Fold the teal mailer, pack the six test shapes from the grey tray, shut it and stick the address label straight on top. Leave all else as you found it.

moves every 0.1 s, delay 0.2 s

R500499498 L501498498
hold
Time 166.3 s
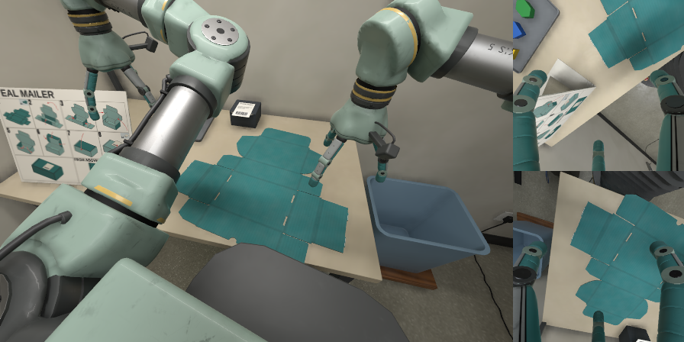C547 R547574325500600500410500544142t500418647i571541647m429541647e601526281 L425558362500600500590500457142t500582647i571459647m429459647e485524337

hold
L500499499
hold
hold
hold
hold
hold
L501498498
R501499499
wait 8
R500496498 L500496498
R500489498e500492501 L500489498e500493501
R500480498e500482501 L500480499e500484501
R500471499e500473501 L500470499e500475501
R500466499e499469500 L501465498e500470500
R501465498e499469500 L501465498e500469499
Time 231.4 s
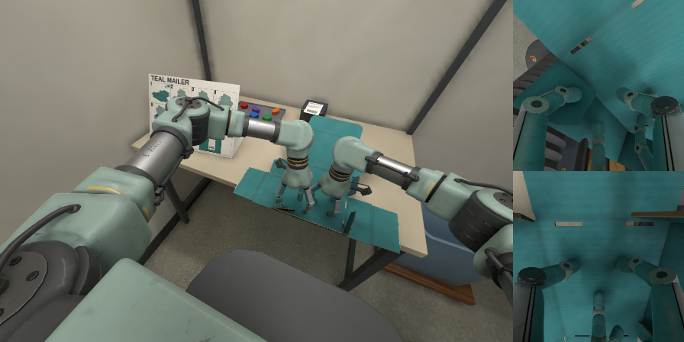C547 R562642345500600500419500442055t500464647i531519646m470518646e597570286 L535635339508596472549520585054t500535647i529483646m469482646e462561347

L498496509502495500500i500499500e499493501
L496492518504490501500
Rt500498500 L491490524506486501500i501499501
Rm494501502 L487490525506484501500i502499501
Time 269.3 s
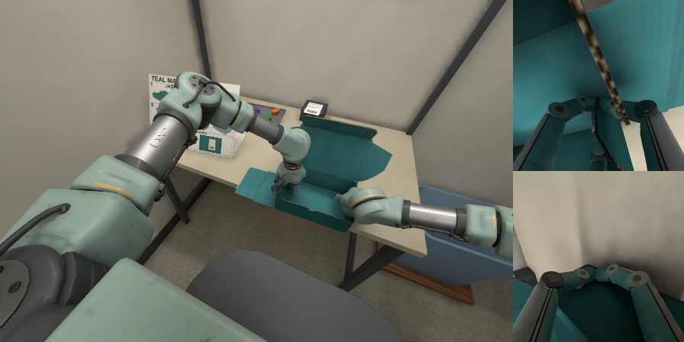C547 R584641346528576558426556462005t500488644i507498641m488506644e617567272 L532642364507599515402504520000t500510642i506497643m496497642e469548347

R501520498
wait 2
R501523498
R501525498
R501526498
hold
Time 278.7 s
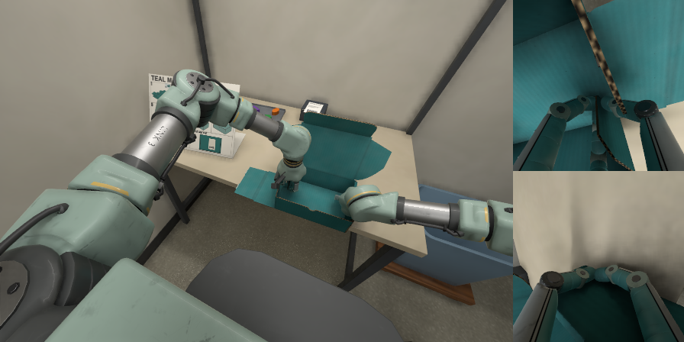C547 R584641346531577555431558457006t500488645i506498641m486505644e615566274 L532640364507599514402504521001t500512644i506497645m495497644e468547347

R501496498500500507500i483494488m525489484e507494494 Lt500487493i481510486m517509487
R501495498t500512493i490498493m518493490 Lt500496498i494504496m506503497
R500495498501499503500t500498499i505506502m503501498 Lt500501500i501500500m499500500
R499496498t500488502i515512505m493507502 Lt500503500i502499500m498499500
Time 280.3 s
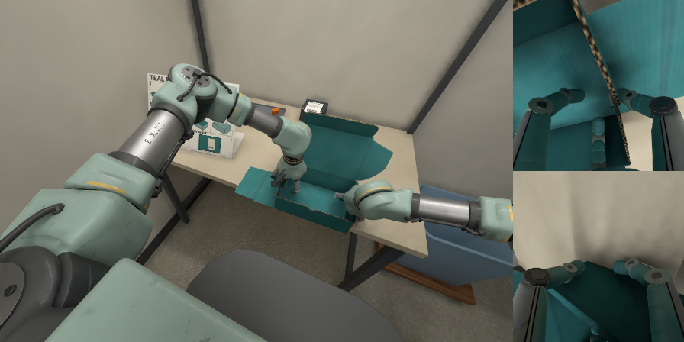C547 R583633342524580554426552456048t500468647i529518647m473515646e619557268 L532633363507599514402504521056t500538647i530483647m470483647e465539345

R469472498490500505500 L496473496502521503500
R462486504484500507500 L494479496503522503500
R462491507480500509500 L491483495503523503500
R463495507478499511500 L488485493503523503500
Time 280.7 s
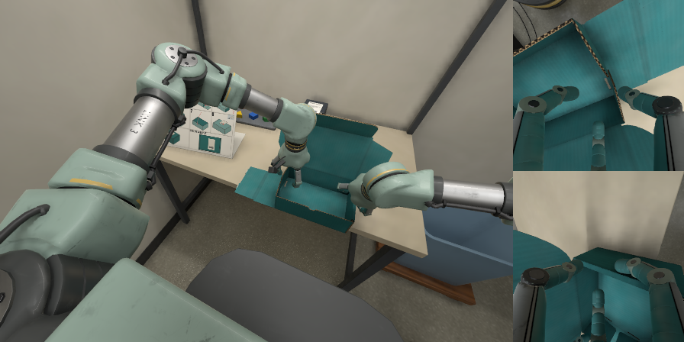C547 R576620340521584549425546453049t500468647i529517647m472516646e616547273 L531621362507599515408500539060t500538647i533481646m467481647e462534345

R466498506478499511500i498500500 L486487491503524503500e486492499
R472508504478499512500 L485489491503523504500e485493499
R480519504478500512500i499500500 L485490490503523504500e485497500
R490533503481500510500 L484491490503523504500e484499500
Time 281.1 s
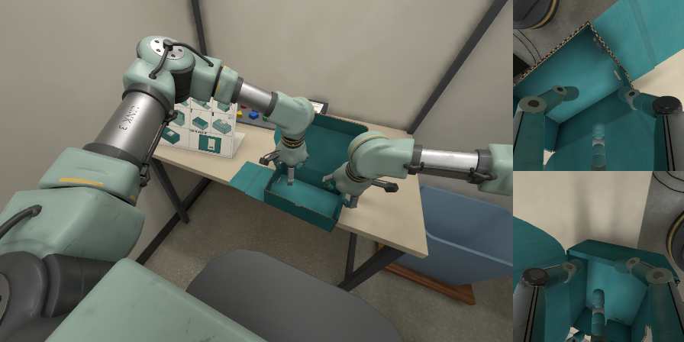C547 R565620342511596528421525444048t500468647i528516647m472516646e607544280 L527616360508598517421496562060t500538647i533481646m467481647e457531345

R496542502486500507500 L484491490503524504500
R500544500492499504500 L484492490503524504500
R501539499i501500500 L483492490504522504500t500504500i503498500m496498500
R501531498 L479496493508516500500t500507500i506496500m493496500
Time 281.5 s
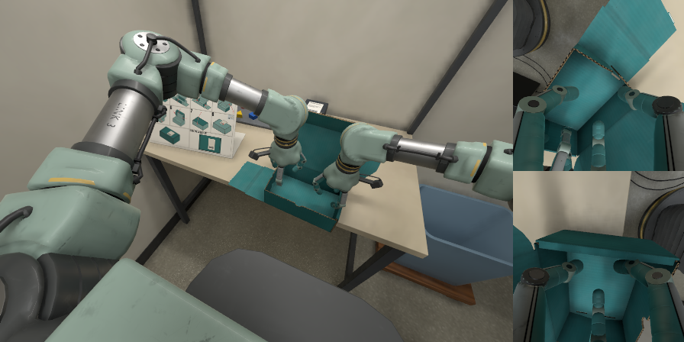C547 R561630342500600507419504441047t500468647i527516647m472516646e602553284 L522614357508598518441490580060t500538647i533481646m467481647e451530344

R500525498 L475500496512510495500t500507500i506497500
R500521499 L471504498515505491500
R500519499 L470506499516502489500
R500516499 L470506499517502488500
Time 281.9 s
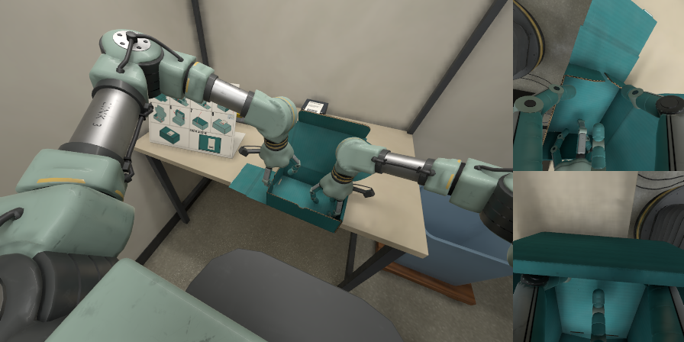C547 R561641342499600505420502441048t500468647i527516646m472516646e600560284 L515613356513596525456483588073t500545647i538478646m462478647e440531344

L471508500517502488500
Rt500501500i502502503m501500500 L471508501517502488500
Rt500505499i498499501m505497499 L473507501516501489500
Rt500508498i493497500m509495498 L481504501512501492500
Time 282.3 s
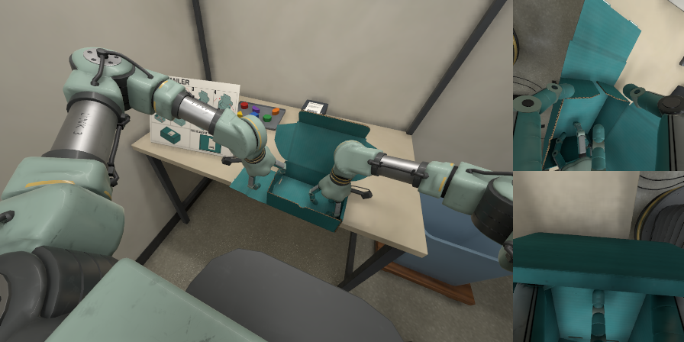C547 R561642344499600505420503441048t500468646i528515644m472516646e600561286 L506615357526587542455472585075t500546647i539478646m461477647e425540343

Ri493496500m509494497 L490501500
hold
Rt500502500i494497501m501499500
Rt500500501i497498502m497502501
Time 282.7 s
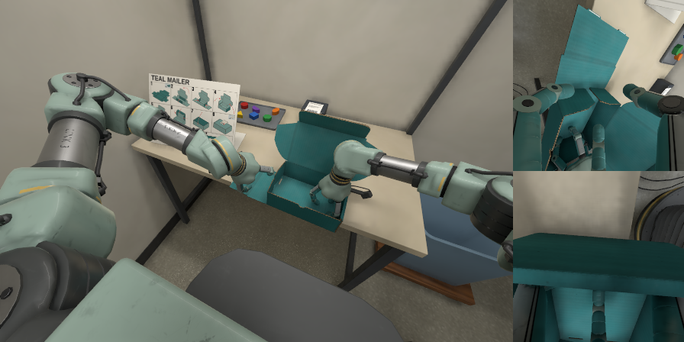C547 R562642344500600505420503441038t500473645i527516643m480511644e600561286 L500616358534578552453466581075t500546647i539477646m461477647e417546340

Rt500498501i498499503m496503502
Rt500497501i499499503m496503502
Ri500500503m496502502
Rt500497501
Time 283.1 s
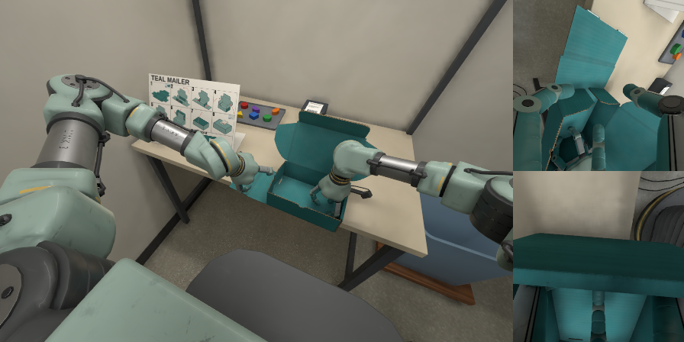C547 R562642344500600505420503441039t500473645i527516643m479512644e600561286 L500616358534578552453466581075t500546647i539477646m461477647e416546340

Rt500496501i501500503m495503501 L502500501
Rm495503502
hold
Rt500498501i500500503m497502501 L501499500
Ri499499503m498501501
Rt500499501i498499503m499501501
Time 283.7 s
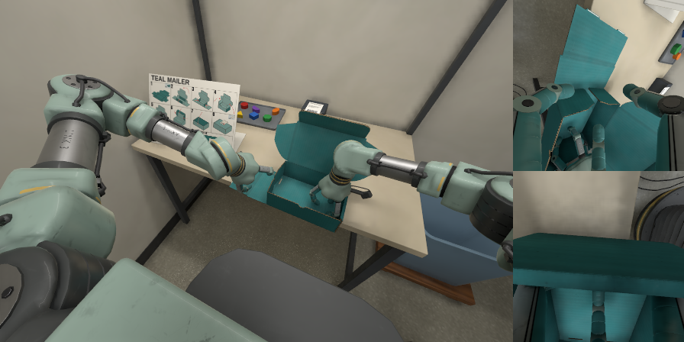C547 R561642344500600505419502441040t500473645i527515643m478513644e600561286 L500616358534578552453466581075t500546647i539477646m461477647e417546340

R501512499 L491503504
R501510499 L473510511
R501508499m498501501 L458522516500501500500
R501508499502499501500t500498501i499500503 L450534517500502500500
R501508499502498501500t500497501i500500503m497502501 L455545513
R501509500502497501500i501501503m497502501 L466552508500503500500
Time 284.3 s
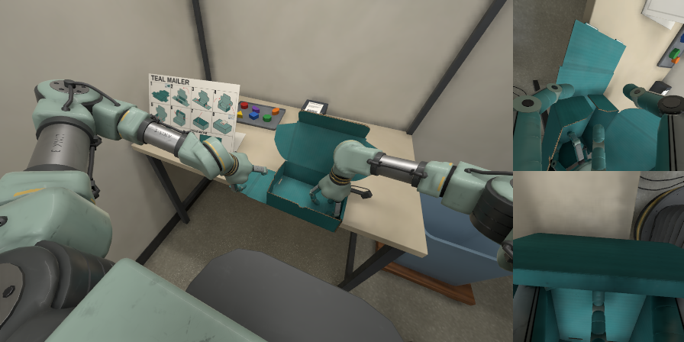C547 R561642344500600505420502441040t500473645i527515643m478513645e600561286 L492621361534578552453466582075t500546647i539477646m461477647e405550334

R501510500t500497501m497502501 L479552504e492523493
R502512500 L490545501
R502514499 L497532500
R502514499501499501500m498501501 L500518499
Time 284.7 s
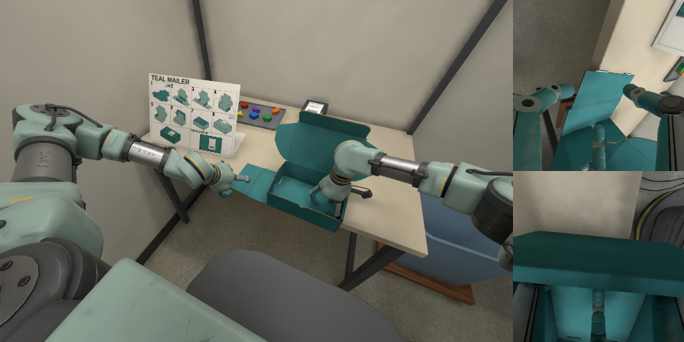C547 R562642344499600505421503439042t500471645i527515643m476514645e601561286 L481637365536578551455466583075t500546647i539478646m461477647e400557330

Rt500499501i499500503m499501501
hold
hold
hold
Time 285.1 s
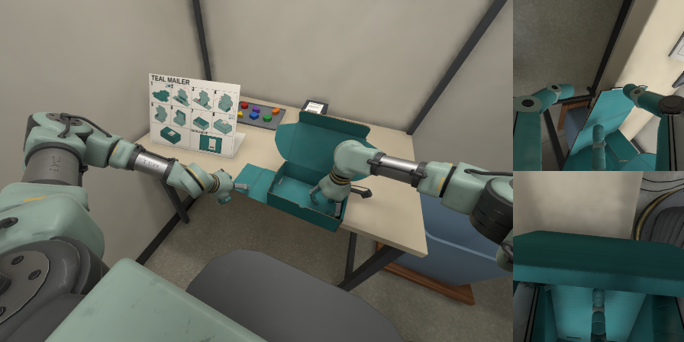C547 R562642344499600505421502439042t500472645i528516643m476514645e600562286 L481643365536578551456466583075t500546647i539478646m461477647e401560331

Rt500498501i500500503m498501501 L505499506
L508499512500501500500
Rt500497501 L512499518500502500500
Ri501501503m497501501 L512499519500503501500
L513499519
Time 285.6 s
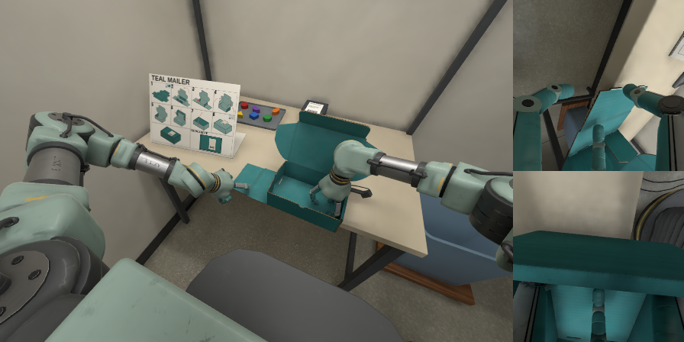C547 R562642344500600505421503439042t500472646i528516644m476514645e600562286 L482643367536578551456466583075t500546647i539478646m461477647e403560332

L512499518500502500500
Rt500498501i500500503m498501501 L509500512
L505498507500501500500
L501493503500502500500
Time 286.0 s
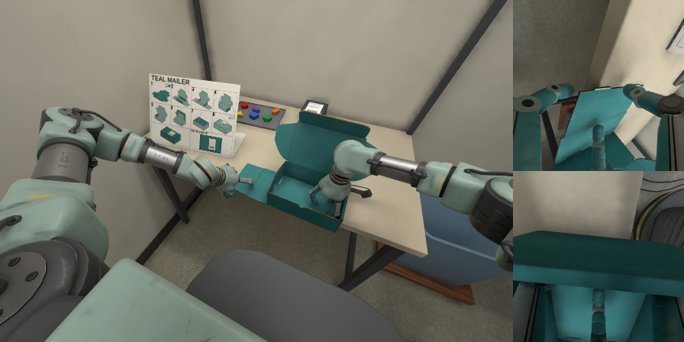C547 R562642344500600505421503439042t500472645i528516643m476514645e600562286 L486644373537578550458466584075t500546647i539478646m461477647e407559335

L500487502500504500500
L500482502500505499500
L501478502499505499500
L503469502497505497500e490483494
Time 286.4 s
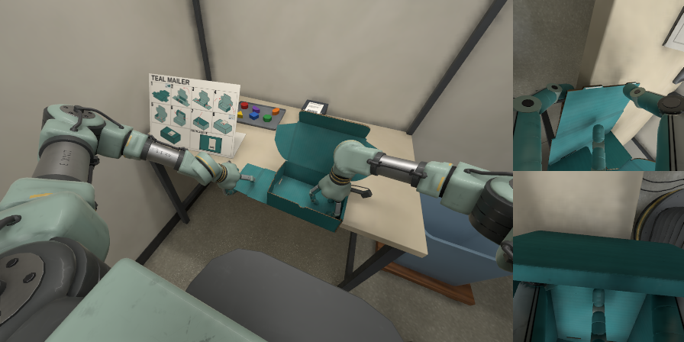C547 R562642344500600505421503439042t500472645i528516643m476514645e600562286 L487641374539578549461466585075t500546647i539478646m461477647e406556335

Re501511498 L506460502496505496500e488479493
L510453500494504494500e489480492
L515451497492504494500e494478495
L521452495491503495500
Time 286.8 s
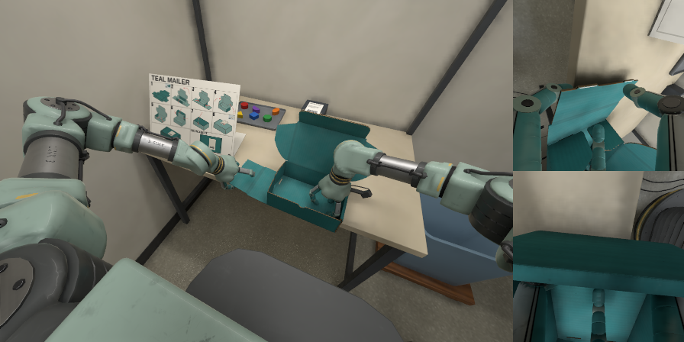C547 R562642344500600505421503439042t500472645i528516643m476514645e600562286 L487631375544578544464470588076t500546647i540477646m461477647e402550332

L527455492491502497500i498501500
L533460489489499499500
L537465487487495501500
L541471485484492502500
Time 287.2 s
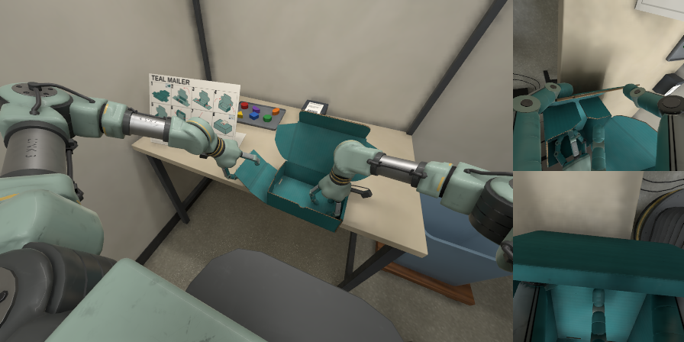C547 R562642344500600505421503439042t500472645i528516643m476514645e600562286 L494616372549579536466480592076t500546647i541477646m461477647e404542333

L544477484482489502500i497501500
L547484482482487503500
L547491482483486503500i497500500
L542499484484485504500i497500500e555480515
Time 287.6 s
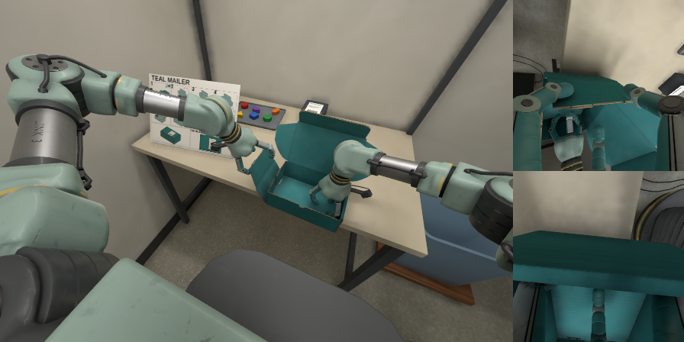C547 R562642344500600505421503439042t500472645i528516643m476514645e600562286 L507607367545585525458496590076t500546647i540478647m461477647e418533339

L534504489485485505500i497499500
L521505494489489504500
L511503497
hold
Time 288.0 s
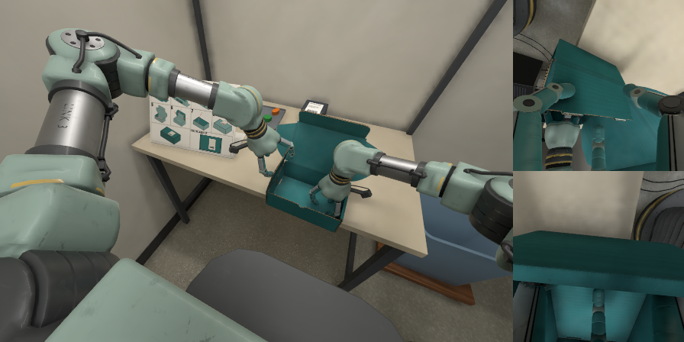C547 R561642344500600505421503439042t500472645i528516643m476514645e600562286 L519607362537591516443509582075t500546647i539479647m461477647e434527343

Li498497500
Li498496500
Li499495500
L505502501498497502500t500508500i506490500m493496500
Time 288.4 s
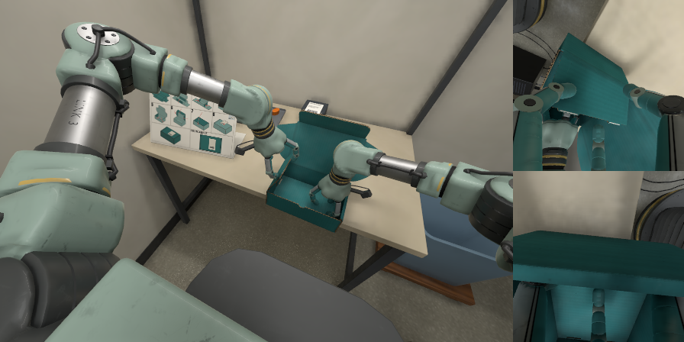C547 R562642344500600505421503439042t500472645i528516643m476514645e600562286 L520608361536592514440511579074t500546647i539480646m461477647e435527343

L510507504494492504500t500512500i513486500m489494500
L514512504490488508500i515486500
L515517502488485510500i514488499
L510516500491486512500i510491499
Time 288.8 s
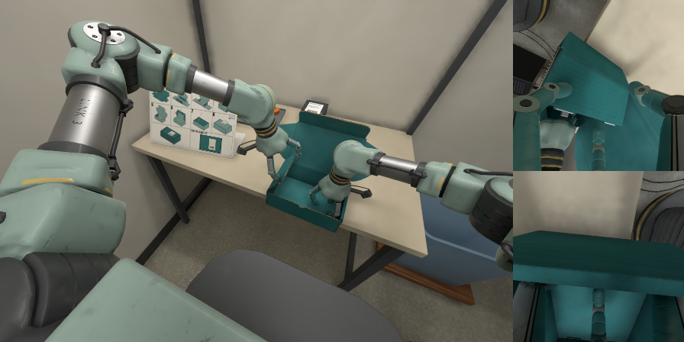C547 R562642344500600505421503439042t500472645i528516643m476514645e600562286 L522609362531594512435512575095t500556647i547472647m452472647e440527344

L502512498496488513500e531499502
L494507498502492514500e525496500
L490504498505494515500i502498499e521495499
L486505489507497512500i501500500e508499500
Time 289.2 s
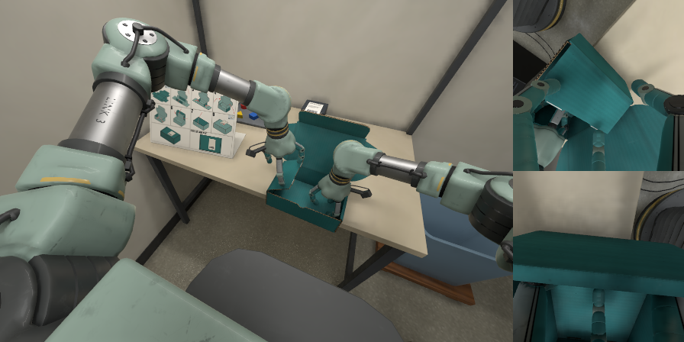C547 R561642344500600505421503439042t500472645i528516643m476514645e600561286 L523613362517598508424507564104t500557647i554465646m450471647e451526345

L482510473510501504500i500502500e490502500
L482514464511506497500i499503500
L486516468511508492500i498503500
L492515476510508491500i497504501m501498500
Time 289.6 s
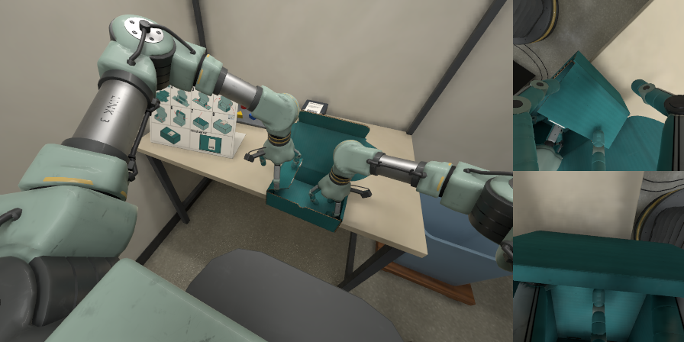C547 R561642344500600505421503439042t500472645i527516643m476514645e600561286 L517616356509598518423495564104t500557647i554466646m449472646e450525345

L496515483509507491500i497504501
L500515489509508491500
L503514498509509491500m502497500
L507513508506510494500
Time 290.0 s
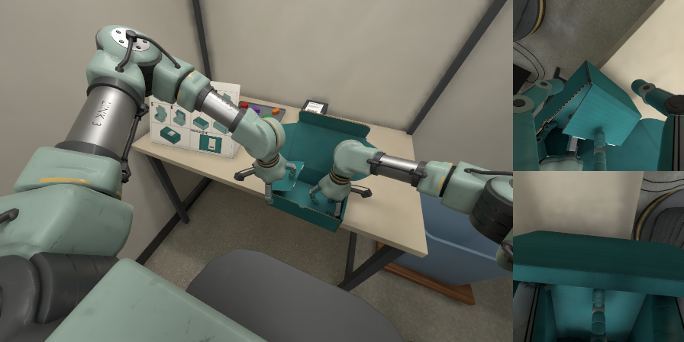C547 R561642344500600505421502439042t500472645i527516643m476514645e600561286 L515620350521594528428495570101t500558647i551471647m448472646e444530346

L510511517502510499500m503497501
L511508520497509504500
L509507516494508508500e515501502
L507506510492507511500e517503503
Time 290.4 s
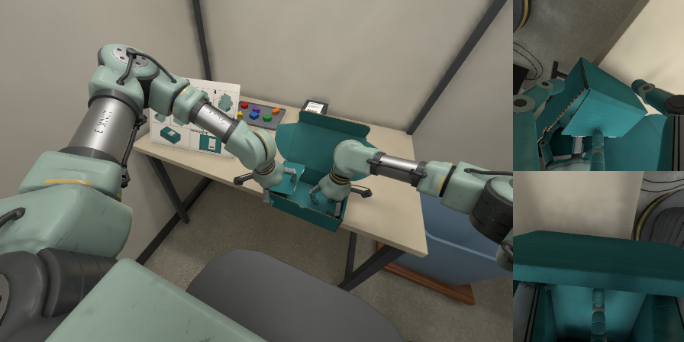C547 R562642344500600505421503439042t500472645i527516643m476514645e600561287 L518624354528592529436495577101t500558647i551471647m451469647e442536346

L505506506491506512500m500501500
L503506505491507513500i499500500m500502500
L501506504492508512500i498501500m499502500
L499506504493510512500
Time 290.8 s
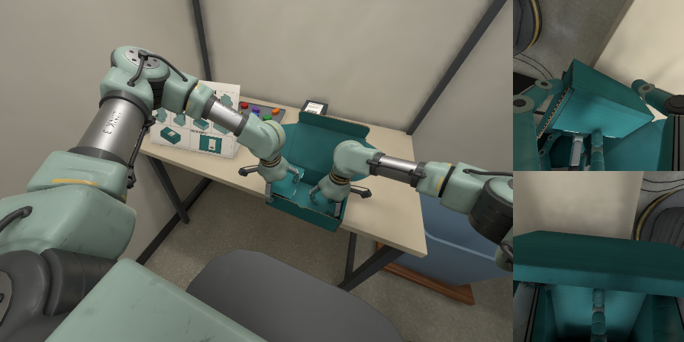C547 R561643344500600505421503439042t500472645i527516643m476514645e600562287 L519627356518597518443495582101t500558647i552470647m451469647e448537347

L498506504493512512500
L497506504494513511500i498503500
L497505503495513509500i497503500m501501500
L496503503497513507500
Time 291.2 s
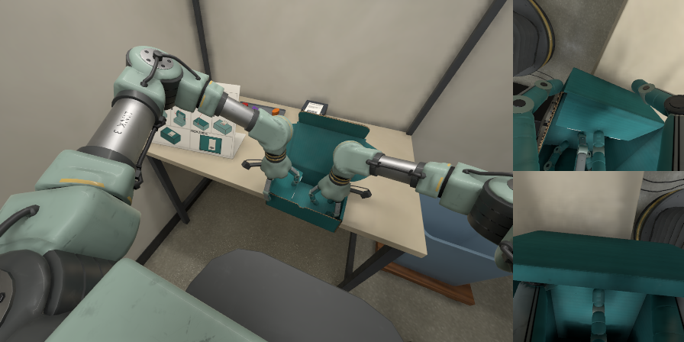C547 R561642344500600505421503439042t500472645i527516643m476514645e600562287 L518629357507599509454495589102t500558647i551469647m449471647e453537347

L496502502498513506500i497503500
L498502505499515505500t500496500i500501500m505501500
L502502508501518502500
L504501512503521500500t500497500i502499500
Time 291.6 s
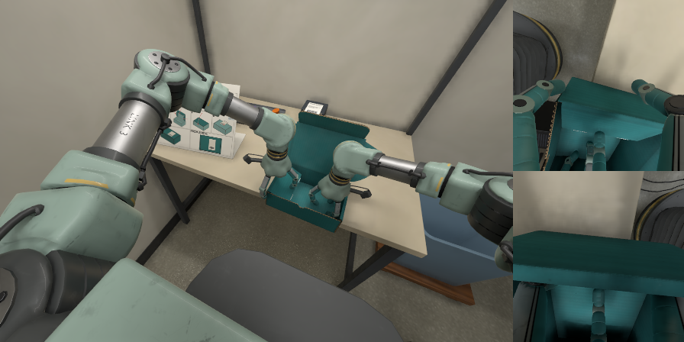C547 R561642344500600505421503439042t500472645i527516643m476514645e600562287 L517630358501600506468495595100t500557647i549472646m447471647e455538347

L506500514504523498500t500502500i499500500m501499500
L506500514505519498500t500497500i490505500m509504500
L507500511506512497500t500487499i478512498m521512499
L507501508508505497500t500482498i476514496m525515497
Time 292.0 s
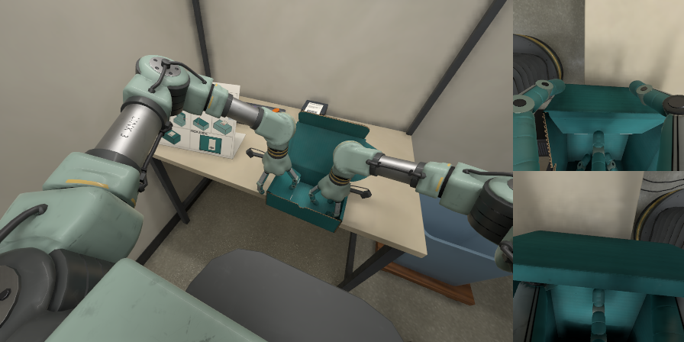C547 R561642344500600505421503439042t500472645i527516643m476514645e600562287 L519630362504600508492492599097t500555647i548472647m450470646e454541348

L507501506508501496500t500474494i470517491m533520491
L507502506508500496500t500503501i507496502m498500501
L507502505508500496500i515491504m489494503
L507505505508500496500t500512503i516489504m486493504
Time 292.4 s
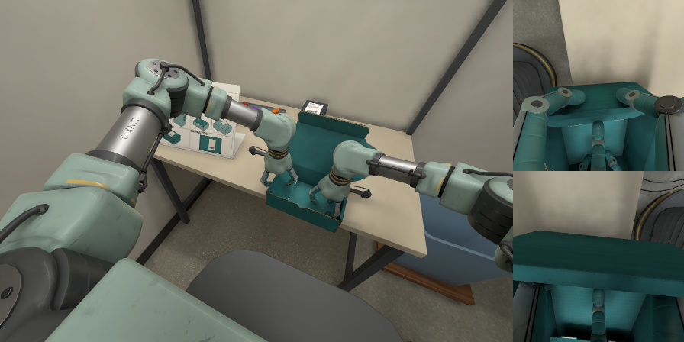C547 R561642344500600505421503439042t500472645i527516643m476514645e600562287 L521630364509598516496484599045t500533644i525487643m474484644e453542348

L505508505508500497500t500502500i506496501m493496501
L503511506507500496500t500497499i495502499m504502499
L502511506507500496500t500493499i488507498m511506498e499507500
L501511507507500496500e499507500
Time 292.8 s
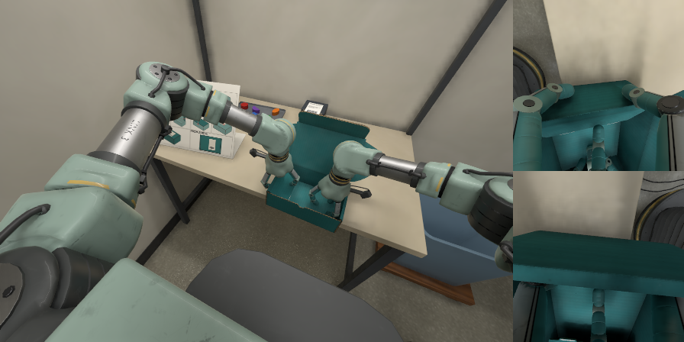C547 R561642344500600505421503439042t500472645i527516643m476514645e600562287 L523632366513596525495476597074t500543646i538478647m460477647e453544348

L501510507508500497500i494504499m509506499e499508501
L501508507507500497500t500495500i495503500m508506499
L501508507507499497500i495502499m507505499
L501508506507499497500t500495499i495502499m507505499
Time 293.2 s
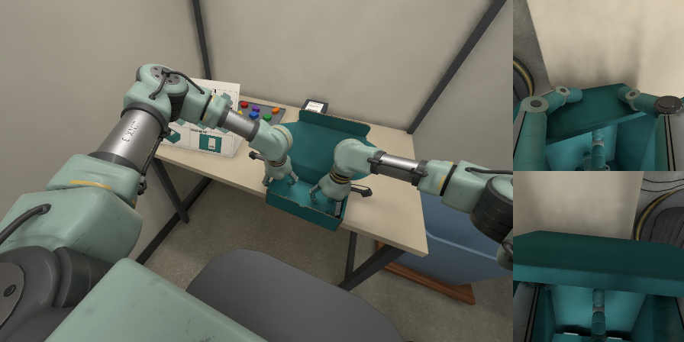C547 R561643344500600505421502439042t500472645i527516644m476514645e600562286 L523635368517593532494468595055t500537646i529484645m468481646e452546348

L501508506507500497500t500496499i495502499m507505499
L501506506506500497500t500496499
L501506506506500497500t500496500i495502500m506505499
L501505505505500497500t500496500i494503499m507505499
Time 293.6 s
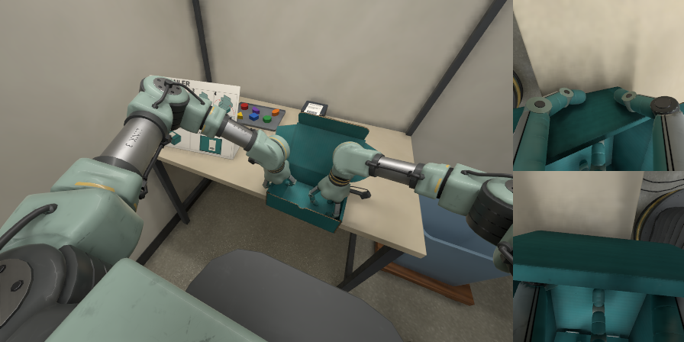C547 R561643344500600505421503439042t500472645i527516644m476514645e599562287 L523639371520590539493462592044t500531645i524487645m474484645e451551348

L500505505505500497500t500495499i493503498m508506498
L500504505505500497500t500494499i492504498m509506498
L499503505505499498500t500494499i492504498m510506497
L499502505504499499500t500494498i492504497m511507496
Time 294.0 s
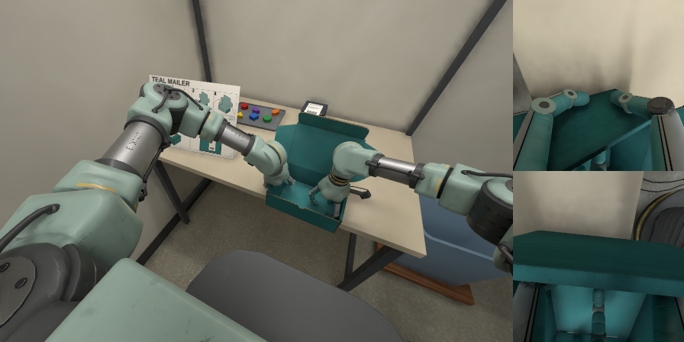C547 R561643344500600505421503439042t500472645i527516644m476514645e599562287 L524640372524587544491457590034t500526644i520490644m477486645e449554348

L499502505503499499500t500495498i492503497m512508496
L498502505503500500500t500495498i491503496m513509495
L498502506503500500500t500494498i491503496m513510495
L498502506503500500500t500494498i490503496m514511495
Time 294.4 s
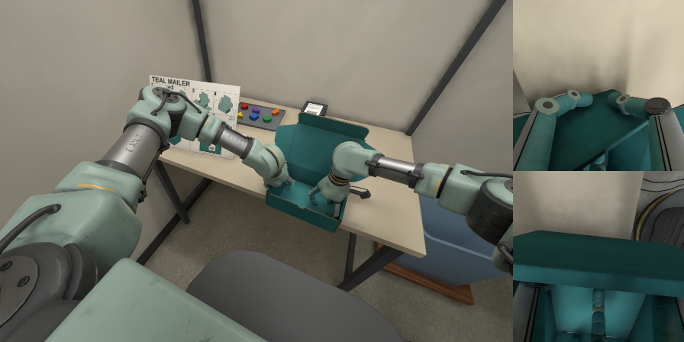C547 R561643344500600505421503439042t500472645i527516644m476514645e599563287 L524640373526585547490454588030t500523644i517493643m478484645e448555348

Lt500494498i490503496m515511494
L498502504502499500500t500493497i490503495m516512493
L498502504i490503495m517513493
L498502504501499500500t500492497i489503495m518513492
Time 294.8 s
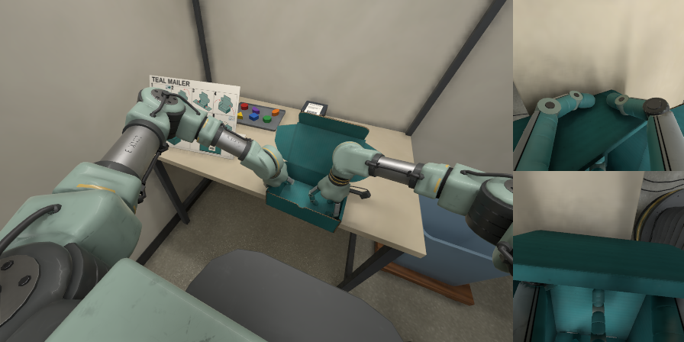C547 R561643344500600505421503439042t500472645i527516643m476514645e599563287 L524640373527583548490453588027t500521644i515495642m478485644e447556348

L498500504500499498500t500492496i488503494m519514491
L498499504499499497500t500492496i488504493m520514490
L498498504498499496500t500491496i487504493m521515490
L498497504498499496500i487503493m522516489
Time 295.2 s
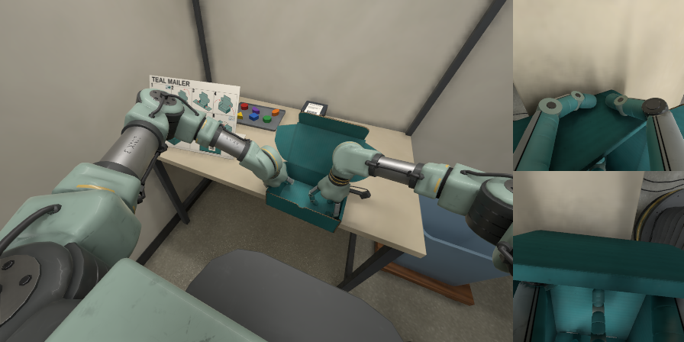C547 R561643344500600505421503439042t500472645i527516643m476514645e599563287 L523640373529583548489453588024t500519643i513496641m478484644e446556348

Lt500491496m523517488
Lt500492496i487502493m524519486
Lt500492496i486502493m525520485
L499498503501500501500m525521484
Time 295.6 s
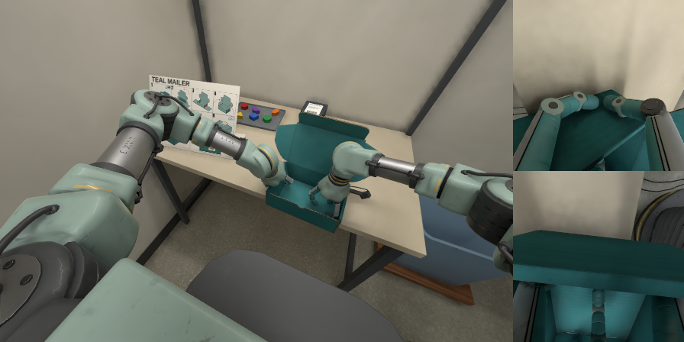C547 R561643344500600505421503439042t500472645i527516643m476514645e599562287 L523640373532583546486456589021t500516642i511498640m479483645e443557348

Li486501493
Lm522519485
Lt500489496i484503492m524519485
Li485503493m517513490
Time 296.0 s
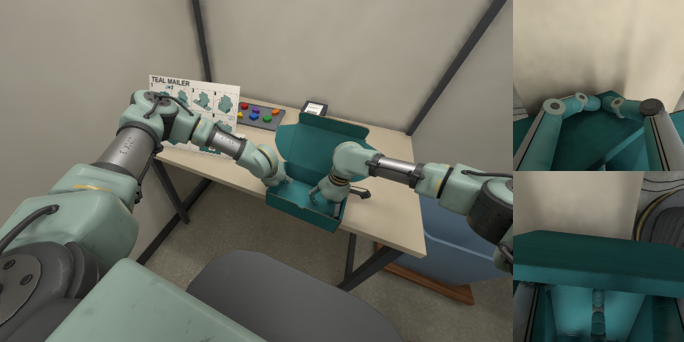C547 R561643344500600505421503439042t500472645i527516643m476514645e599562286 L523640373531583546487455589007t500512640i507499639m488491641e443557347

Lt500491497i485504493m518513490
Lt500490496i483505491m520514488
L501497502500500499500t500489495i483505490m521515486
L501497502t500488494i482506489m522515485
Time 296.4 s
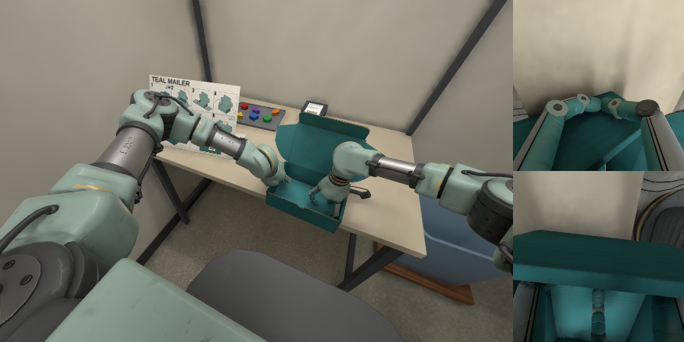C547 R561643344500600505421503439042t500472645i526516643m476514645e600562286 L523640373531583547487455588005t500510642i507500640m488491643e443557347

L501497502499500498500i482506488
L501496502499500498500i482507488m523516484
L501496501499500498500
hold
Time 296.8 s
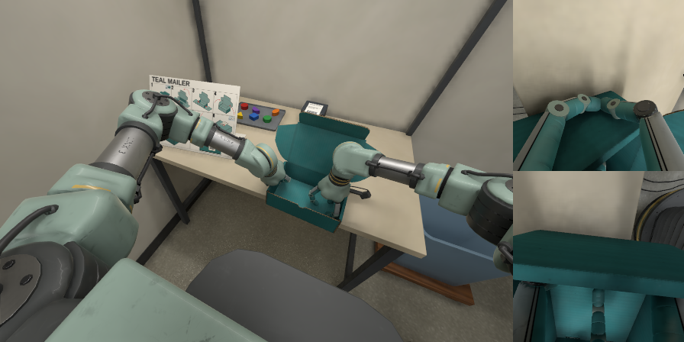C547 R561643344500600505421503439042t500472645i526516643m476514645e599562286 L523639374533583546486456589005t500509642i506500641m489491644e442557347

L501496501500500499500
hold
hold
L501498501501500500500
L502503501504500502500t500492495i485505490m519515486
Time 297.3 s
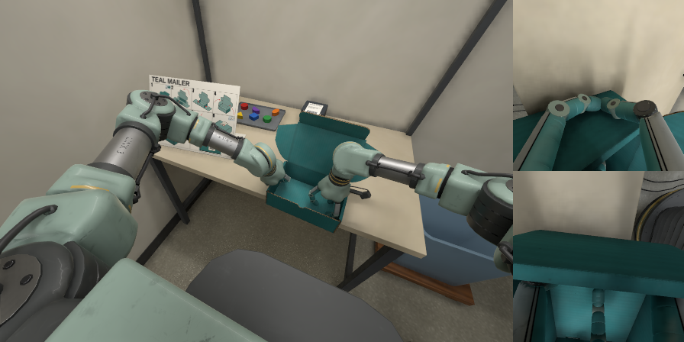C547 R561643344500600505421503439042t500472645i526516643m476514645e600562286 L523639373534583545485457589005t500510642i506500641m489491644e442557347

L502508500508500504500t500494496i488503492m516514488
L502513500511500506500t500495498i490502494m514513490
L502518499512500506500t500496498i491501496m513511491
L502522500512500507500i493499497m512509493
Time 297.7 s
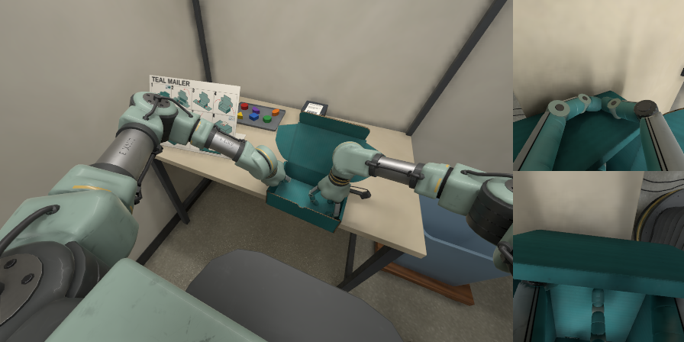C547 R561643344500600505421503439042t500471646i526515644m476513645e600563287 L523640374531580551486451586005t500511643i506501640m488492644e444559348

L502525500511500507500t500496498i494498498m511507494
Rt500498501i502501503m498502501 L502522500508500506500t500495498m512505495
L501521500
Lm512505495
